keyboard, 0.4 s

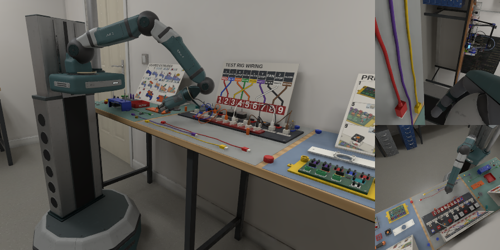R -105 237 1061, -50 58 65, -79 0 -62, 12, tips 15 27 125, 15 66 126, 7 44 74. Base. Camera 297, 1 27 96, 100 -3 0

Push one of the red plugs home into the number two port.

> f14 s1 thumb 0 -1 0 index 0 2 0
